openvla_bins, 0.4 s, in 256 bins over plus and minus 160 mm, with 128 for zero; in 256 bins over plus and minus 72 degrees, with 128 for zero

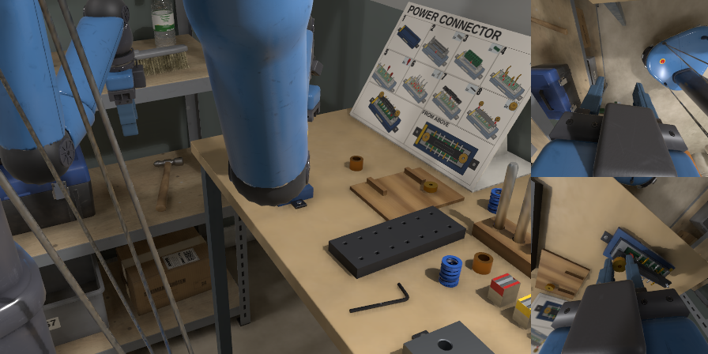R 45 -49 975, 2 86 50, -93 -17 32, 24. L -277 -113 1085, 4 81 59, 21 57 -79, 54. Base. Camera 545, -2 -87 -50

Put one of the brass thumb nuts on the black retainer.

129 139 133 128 128 128 0 128 128 128 128 128 128 146 128 128 128
